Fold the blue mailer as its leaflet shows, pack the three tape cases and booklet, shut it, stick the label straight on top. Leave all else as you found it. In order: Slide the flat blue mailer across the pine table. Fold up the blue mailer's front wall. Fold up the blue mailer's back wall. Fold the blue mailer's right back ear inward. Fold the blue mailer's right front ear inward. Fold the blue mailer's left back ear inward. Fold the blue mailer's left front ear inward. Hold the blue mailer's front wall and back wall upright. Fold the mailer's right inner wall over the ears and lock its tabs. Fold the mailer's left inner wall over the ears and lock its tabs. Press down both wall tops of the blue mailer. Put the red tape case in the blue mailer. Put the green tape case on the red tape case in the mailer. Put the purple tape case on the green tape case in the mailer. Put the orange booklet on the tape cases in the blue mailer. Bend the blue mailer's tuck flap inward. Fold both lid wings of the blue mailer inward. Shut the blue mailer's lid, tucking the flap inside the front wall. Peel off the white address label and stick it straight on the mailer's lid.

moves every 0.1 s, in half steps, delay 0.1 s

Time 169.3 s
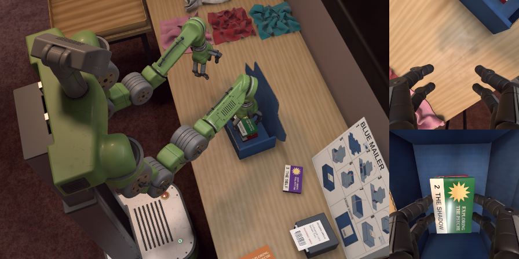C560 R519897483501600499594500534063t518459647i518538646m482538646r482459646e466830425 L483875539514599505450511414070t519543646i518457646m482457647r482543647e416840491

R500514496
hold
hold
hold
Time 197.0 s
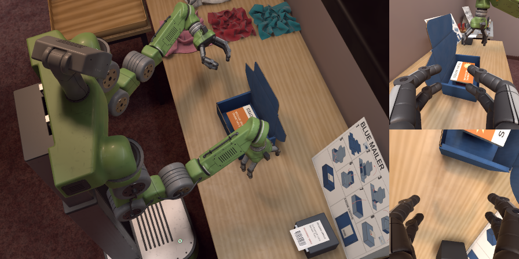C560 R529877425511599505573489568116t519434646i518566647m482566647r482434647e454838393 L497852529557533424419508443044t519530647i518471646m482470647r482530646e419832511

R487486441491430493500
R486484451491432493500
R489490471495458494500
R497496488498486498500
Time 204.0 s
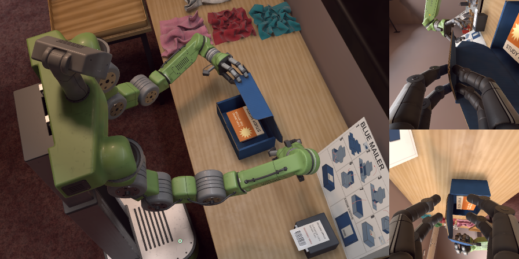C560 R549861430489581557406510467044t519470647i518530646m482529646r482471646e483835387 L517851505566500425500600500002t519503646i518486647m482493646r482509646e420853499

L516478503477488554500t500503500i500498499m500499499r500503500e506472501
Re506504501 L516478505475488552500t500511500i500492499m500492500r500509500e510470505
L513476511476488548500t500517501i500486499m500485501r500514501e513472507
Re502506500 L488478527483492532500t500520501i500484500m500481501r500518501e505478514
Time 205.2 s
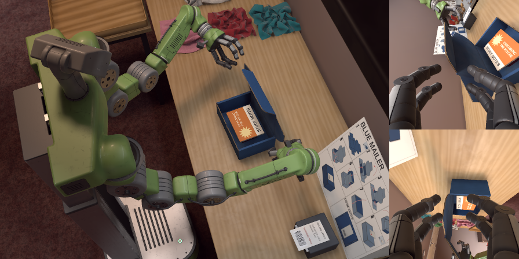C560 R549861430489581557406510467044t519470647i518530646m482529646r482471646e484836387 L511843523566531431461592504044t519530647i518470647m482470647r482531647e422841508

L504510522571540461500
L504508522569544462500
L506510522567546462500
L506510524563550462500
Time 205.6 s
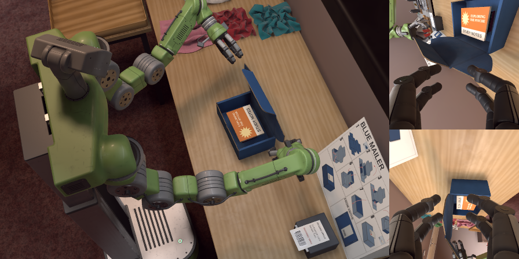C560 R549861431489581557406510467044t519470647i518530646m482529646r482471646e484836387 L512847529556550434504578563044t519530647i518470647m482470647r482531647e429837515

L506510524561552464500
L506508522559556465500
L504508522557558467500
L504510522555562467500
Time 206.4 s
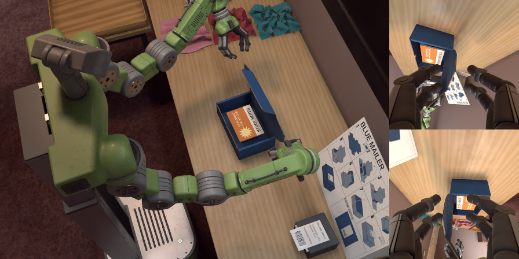C560 R549861431489581557406510467044t519470647i518530646m482529646r482471646e484836387 L515852539534576445585500553044t519530647i518470647m482470647r482531647e441828521

R545486536490498525500e577408529 L527528506500518524500
R547486536490500525500e575398531 L524526502493506529500
R524492520 L512512499495502516500
R502494504498502502500
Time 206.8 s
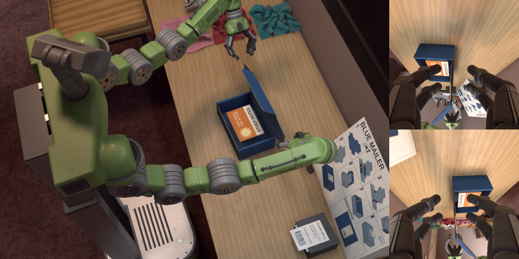C560 R557860437474582552406492466044t519470647i518530646m482529646r482471646e497819392 L520860541514581443594507533044t519530647i518470647m482470647r482531647e453817526

hold
Le495466494
hold
hold
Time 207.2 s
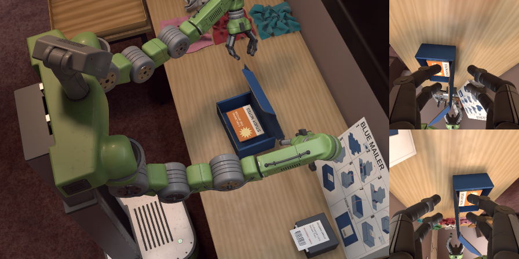C560 R557859437475582552406493466044t519470647i518530646m482529646r482471646e497819392 L520859541514582444594507533044t519530647i518470647m482470647r482531647e453817526

hold
L498498496
Le497464494
hold
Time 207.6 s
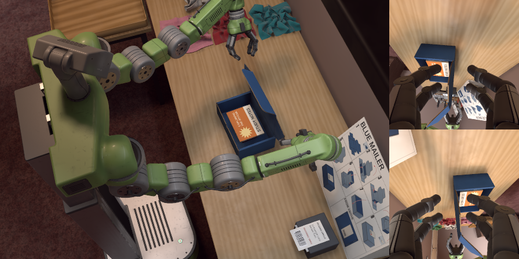C560 R558859437475582552406493467044t519470647i518530646m482529646r482471646e497819392 L520859541514582444594507533044t519530647i518470647m482470647r482531647e453817526

hold
R477502514505500490500t500502500i500499500m500499500r500501500 L491502471505500490500t500498500i500502500m500502500r500498500
R459506532508500481500t500505500i500495500m500495500r500504500 L489506447508500479500t500495500i500505500m500505500r500494500
R455508540507500485500 L494508438507500485500t500495500i500505500
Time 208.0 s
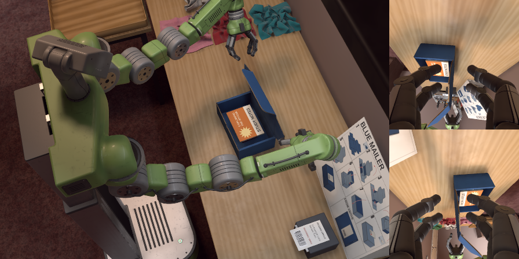C560 R556859439478582553406496467043t519470647i518530646m482529646r482471646e495822392 L520859539516582445594504534044t519530647i518470647m482470647r482530647e452821524

R468504545t500505500m500495500r500504500 L505504443t500495500i500505500m500505500r500494500
R478506550t500505500i500496500m500496500r500504500 L515506446t500495500i500505500m500505500r500494500
R484510548t500505500i500496500m500496500r500504500 L518508452t500495500i500505500m500505500r500494500
R491506529t500505500i500496500m500496500r500504500 L511504469t500495500i500505500m500505500r500494500
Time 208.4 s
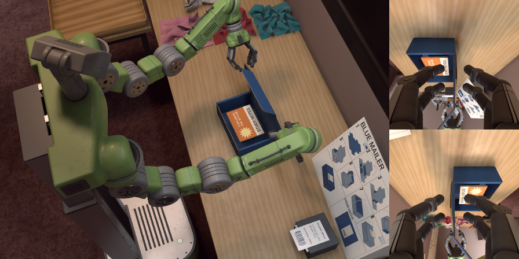C560 R549861450483582555406503467030t519478647i518524646m482523646r482476646e487831397 L522861526522582448594497534029t519522647i518477647m482477647r482522647e449832514

R495500509t500505500i500496500m500496500r500504500 Lt500495500i500505500m500505500r500494500
Rt500505500i500496500m500496500r500504500 Lt500495500i500505500m500505500r500494500e494476497
Rt500505500i500496500m500496500r500504500 Lt500495500i500505500m500505500r500494500e494474497
Rt500505500i500496500m500496500r500504500e504500500 L496498498t500495500i500505500m500505500r500494500e498482498
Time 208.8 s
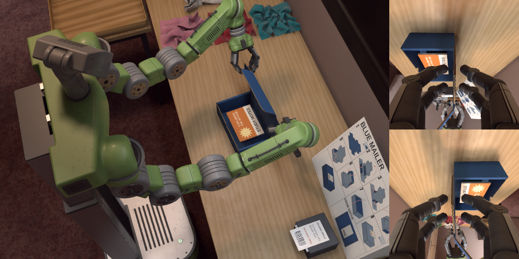C560 R548862453483582555406503467019t519484647i518519646m482519646r482481646e487831398 L523862523522582447594497534017t519516647i518483647m482483647r482515647e448830513

R496500498500504500500t500505500i500496500m500496500r500504500 L496500498500496500500t500495500i500505500m500505500r500494500
R486500497500526498500t500505500i500496500m500496500r500504500 L487500493500472498500t500495500i500505500m500505500r500494500
R473500494500552498500t500505500i500496500m500496500r500504500 L477500486500448498500t500495500i500505500m500505500r500494500
R465498493504564498500t500505500i500496500m500496500r500504500 L470496481500438496500t499500500i500506500m500505500r500494500
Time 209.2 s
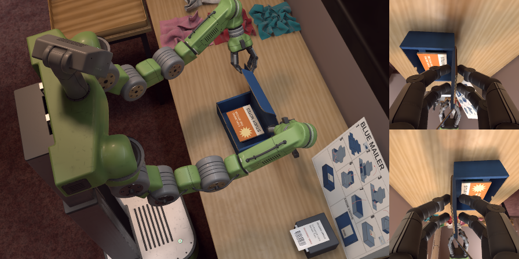C560 R547862453488582556403503474010t519489647i518515646m482515646r482484646e483834397 L522862523526582449591497542007t519511647i518488647m482488647r482510647e445832511

R465498495506564497500t499500500i500496500m500496500r500504500 L470496479497436494500t500501500i500506500m500501500
R468500501506564497500t500499499i500496500m500501500r500504500 L476500476497436494500t500497499i500501499m500503499r500498499
R470502507506564497500i500496500r500504500 L482504476497436494500t500489496i500507496m500509496r500492496
R471504511506564497500i500496500m500500499r500504500 L486504473495436494500t500483493i500513493m500517492r500485492
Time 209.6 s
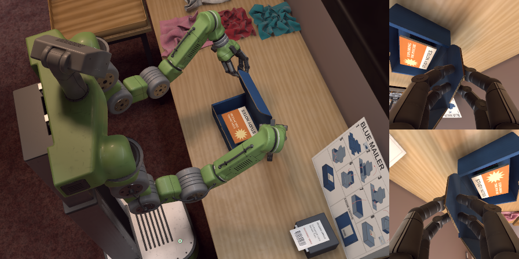C560 R541862452518580557403506523007t518488648i518511646m482513647r482489646e465847394 L517862520550581468561494579004t519513648i518494647m482488648r482505648e430847500

R471506513508562497500t500503499i500496500m500499500r500505500 L487506471495436494500t500482492i500517491m500523489r500482490
R471506515510564497500i500495500m500499500r500505500 L489506469495436492500
R471506517510564497500t500507497i500496498m500495498r500504498 L489508467495438490500i500515492
R472508521510562495500t500512495i500490495m500488495r500510495 L493510466493438489500m500521490
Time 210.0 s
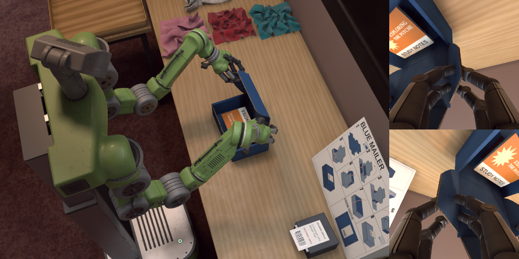C560 R536862453545577546425505566005t519485648i518506646m482514647r482494647e449854393 L514862515563577494516494598000t519509647i518496645m482489647r482504646e418856487

R476510524512562495500t500517492i500485491m500482492r500517490 L497510466493436487500m500520490r500482490
R478510524513564493500i500486492r500519490 L499512466493436485500
R476512524515560491500t500513494i500485492m500488495r500519489 L499514468494442482500
R471520517518544482500m500489496r500517491 L489522471498458474500
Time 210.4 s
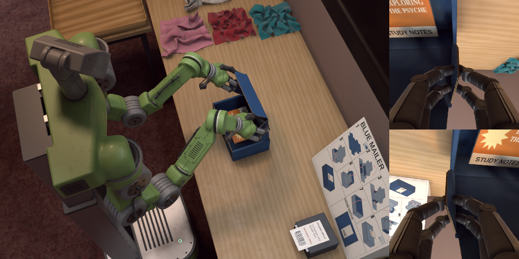C560 R532863456566571525464501593000t519490646i518503645m482508644r482494646e441857395 L512863510566572523468499595000t519508646i518495645m482491647r482505646e409860478

R466528507517526470500i500485491m500491496r500518490 L480530476505474463500
R464538497517510462500 L470540481510488457500
R465546493516500456500 L469546485516498454500t500487494m500517491r500480489
R469554491514498455500 L471552487520504454500
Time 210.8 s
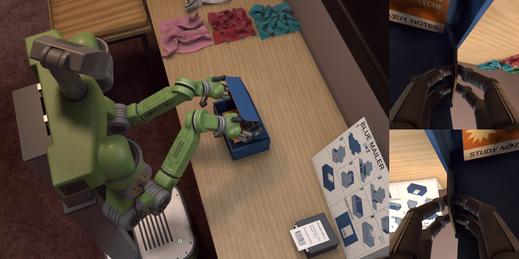C560 R525867457584552517486492599000t518490646i518503644m482507643r482493646e432862388 L508867506575553540448509585000t519508646i518494645m482492646r482505647e391865474

R473558492512496457500 L475552488520506456500
R482554496509494463500 L481548492519506462500
R488550497507494469500t500512495i500484491m500492498 L487540491515506469500i500518491
R492548497505496471500 L491538493514506473500
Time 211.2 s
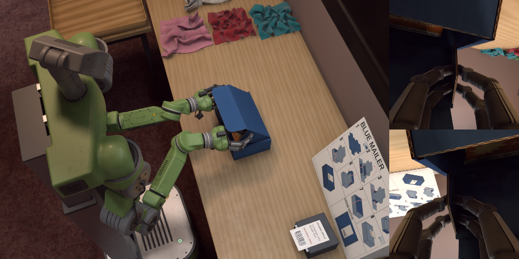C560 R519874455595520522480488597000t518490646i518503644m482507643r482494645e422867374 L502875504587521544453513587000t519508646i518494645m482492646r482505647e371866473

R494538499502496482500 L497528492511504483500
R498524502 L501514494505504493500
Li500519490m500515493
hold
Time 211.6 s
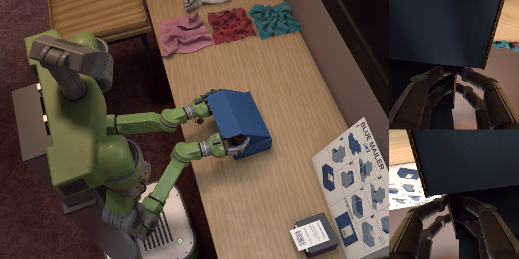C560 R518878454597504525476487596000t518490646i518503645m482507644r482494645e421869371 L500880503591506542458513590000t519507646i518494645m482493646r482507647e367867473

Rt500511495i500485492m500493498r500516492 Lt499489495i500517491m500513494r500480491
Rt500505498i500493497m500497499r500508497 Lt500495497i500508496m500506497r500491496
Rt500499500i500501500m500500501r500500501 Lt500501500i500499500m500500499r500500501
Rt500499500m500501500r500499500 Lm500499500r500501500
Rt500499500i500502500m500502500r500499500 Lt500501500i500498500m500498500r500501500
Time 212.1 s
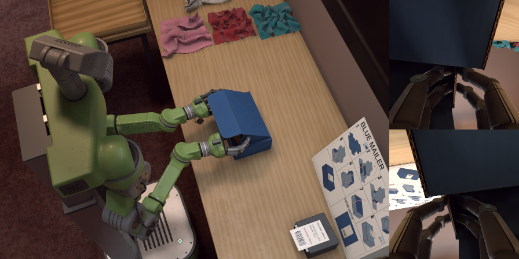C560 R517879454597504525476487596000t518488647i518504645m482508644r482492646e421869371 L500880503591506542458513590001t519509647i518493646m482493646r482509648e367867473

Rt500499500i500502500r500499499 Lt500501500i500498500m500497500r500501499
Rt500498499i500503500m500503500r500498499 Lt500503499i500496500m500496500r500502499
Rm500501500 L502504498t500505499i500494500m500495500r500506498
Rm500499500 Lt500505499i500495501m500496501r500506499
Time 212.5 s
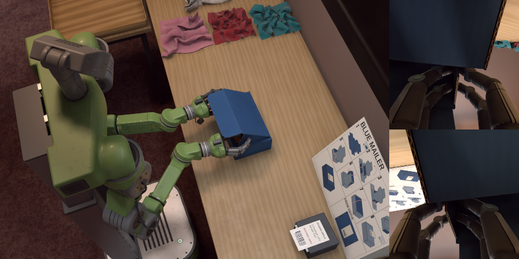C560 R518880454597506525476488596006t518485646i518507645m482511644r482490646e421869371 L500880503591506541458513590009t519514647i518489646m482489646r482512647e367867473

Li500496501m500497501
Rt501501500 Lt499501500m500498501r500501501
R485498493498498498500 L486498495502500500500r500499500
R467492485496496498500 L465494489504504502500t499499500
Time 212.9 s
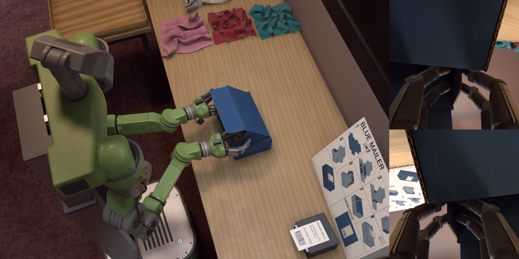C560 R517880454597506525475489596007t518484646i518508645m482509644r482489646e421869370 L500880503591506541458512590017t518518647i518486646m482486647r482516647e366867473

R454490482494494499500 L452490484506506503500t500498500r500499500
R450488480494494497500 L448486485508506501500t500498500
R452488478494496497500t499501500r500501500 L450488484508504501500r500498500
R454490480494496497500i500503500m500501500r500499500 L453490486506504501500
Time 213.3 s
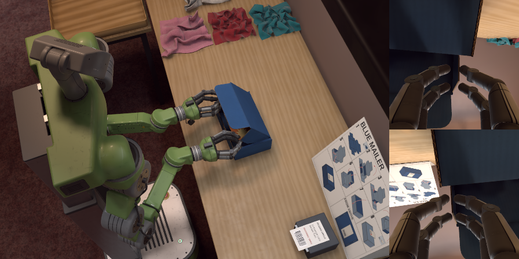C560 R508878451596506529472493596006t519485646i518508645m482509644r482489646e419867363 L490878500592506538461507592015t518516647i518486646m482486647r482516647e358864473

R469494487494496497500i500506501m500503502r500497501 L469492491504504502500
R490498495498498498500t500499500m500504502 L488496495
Ri500505501m500504502r500497501
Ri500503501m500503501
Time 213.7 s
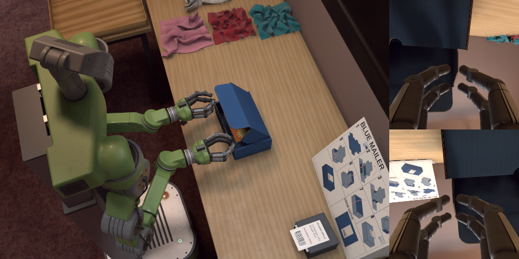C560 R502877448595505531470496595012t518485646i518513646m482512646r482486646e418865357 L485877498593506536463504593015t518516647i518486646m482486647r482515647e351860474

hold
hold
Rm500501500 L500500500
L500500502
hold
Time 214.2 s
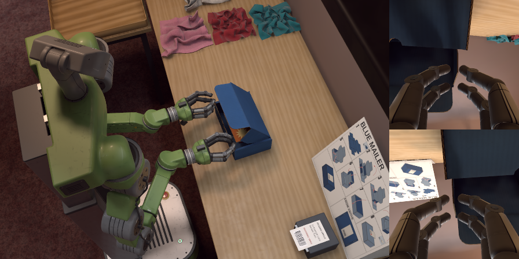C560 R503877448595505531470496595014t518485646i518515646m482514646r482485647e418865357 L485877498593506536463505593015t518516647i518486646m482486647r482515647e351860473

hold
R501498490522498520500t500498500i500502500m500502500r500498500 L499484492524504516500i500498500m500498500r500501500
R502496480546498542500t500493500i500508500m500508500r500492500 L499468484547508532500t500506500i500493500m500493500r500507500
R502492474559500551500t500488500i500513500m500513500r500487500 L496458478558510539500t500512500i500487500m500487500r500513500
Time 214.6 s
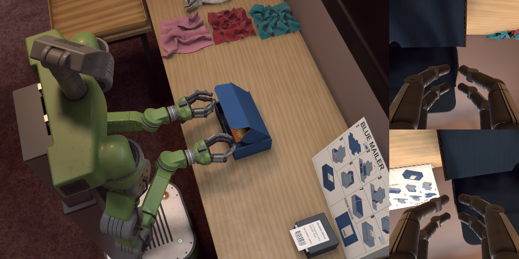C560 R503877447594511532470482594016t518484646i518516646m482515646r482485647e417865356 L485875497593509536465490593016t518516647i518485647m482485647r482515647e350859474

R503492472561506557500t500488500i500513500m500513500r500487500 L496454476564514542500t500516500i500483500m500483500r500517500
R505492469564510563500 L498452476568518546500t500517500i500482500m500482500r500518500e504488520
R505494471562514565500 L498452476568520546500t500518500i500481500m500481500r500519500e510502519
R505494471560520567500r500498500e460492524 L498452476568524546500t500515500i500484500m500484500r500516500e518510516
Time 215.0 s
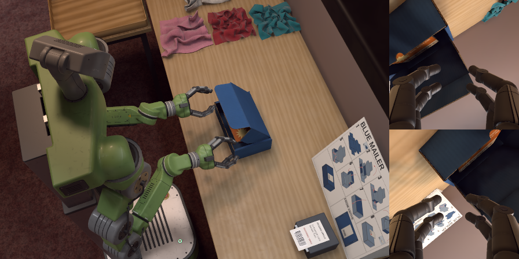C560 R503876441586535538494433574042t518471646i518529646m482529646r482471647e409860352 L484865492592523533486440579053t518535647i518466647m482466647r482534647e350855478

R505494471558524567500 L498452476568528546500
R506494473554528567500 L502452476566532544500
R506494473550534570500 L504452476564534542500
R508496479544536570500 L514454477548530546500
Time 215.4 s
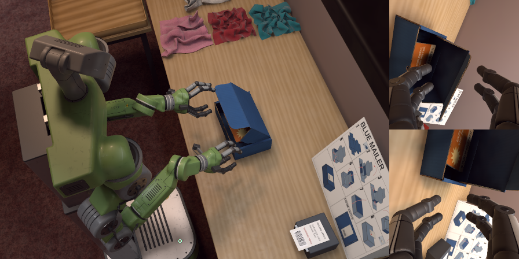C560 R504875435571557542545418536043t518470646i518530646m482530646r482470647e402859360 L483855487588537529525411538078t518547647i518453647m482454647r482546647e355856481

R513502489539534571500 L528454475523520550500
R522510502530520570500 L544452476501512556500
R531516515522494564500 L554454477489506557500
R536518525517476559500 L557458481485502556500
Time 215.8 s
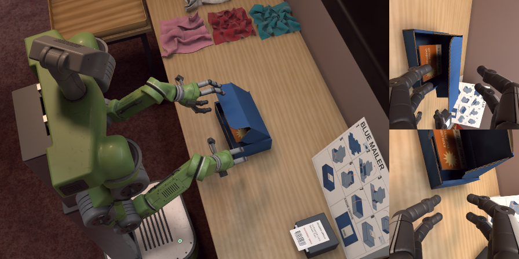C560 R507877433545575549585447504043t518470646i518530646m482530646r482470647e410858374 L490846481573564523561424520078t518547647i518453647m482453647r482547647e381856477

R537518531515470553500 L551472489485502554500
R535518533512470549500 L548482494484500550500
R529518532510474545500e574484517 L544496498484500548500e613424502
R525516528508478539500 L543510504486500545500
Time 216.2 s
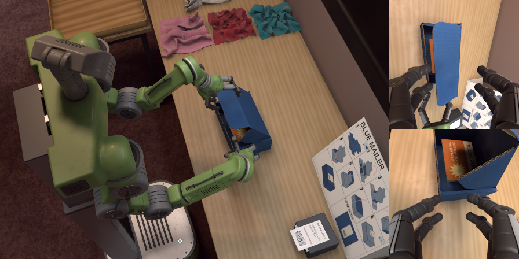C560 R514882441499578563597485521043t518470646i518530646m482530646r482470647e442853385 L502842478538592512587460527078t518547647i518453647m482453647r482547647e419833473

R522518524505480534500 L545520508486502543500
R512520517504490520500 L537530507486502541500
R499524510501498506500 L524532504487500537500
R495524507 L504536498492500527500
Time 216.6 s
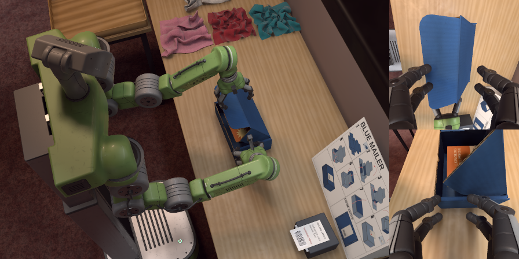C560 R517886445480574564596500529043t518470646i518530646m482530646r482470647e454849387 L510847480511599504595489529078t518547647i518453647m482453647r482547647e432821475

R492522505 L488540495495500514500
R494514503 L484542495495500510500
L484542495497500510500
L486542497499500506500
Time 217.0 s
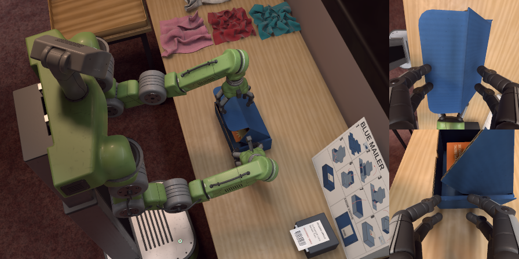C560 R517889445481574564596499529043t518471646i518530646m482530646r482470647e454850387 L508855479497600500595503530078t518547647i518453647m482453647r482547647e436818476

R498506502t501498501 L486542497498500502500
Ri500500501 L484542495e486540499
Re500498502 L484542495e486544497
L490540497503500492500
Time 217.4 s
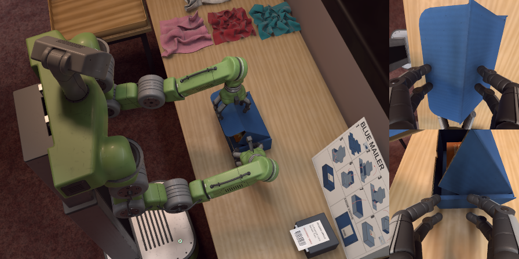C560 R517889445481574564596499529043t519470646i518530646m482530646r482470647e454851387 L504866478495600499595505530078t518547647i518453647m482453647r482547647e434826476

Re498494500 L498538500506500481500e469558495
Rt499499501 L506542503508500477500
L515540507506500481500t501500500
L523536508503500488500i500503500m500503500e496528500
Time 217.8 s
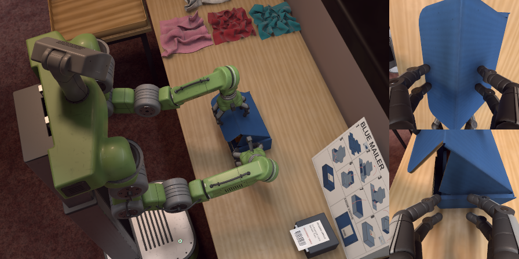C560 R517889445481574564596499529043t519471647i518530647m482530646r482470647e454850387 L506874478509600503595490530081t518547647i518450647m482450647r482547647e428838475

L523534510501500492500
Rt500498500 L509536505505500486500t500497500i500506500m500505500r500496500
L488536497506500481500t500493500i500510500m500510500r500491500
L473528492500502500500
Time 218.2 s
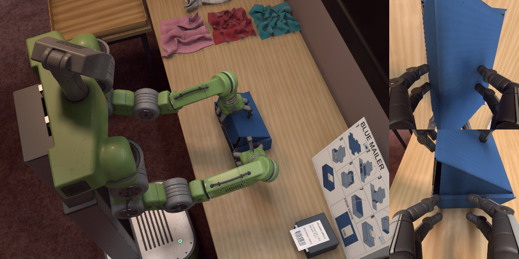C560 R517889445481574564596500529043t519470647i518529647m482530646r482470647e454849388 L509880479517598506594482529080t519547646i518451646m482450647r482547647e427842475

L469522493494502523500m500508500r500491500
Rt499499500 L469530491491500529500i500504500m500504500
L469542491492500527500i500505500m500504500
Ri500502500 L475546492494502523500i500502500m500502500r500486501
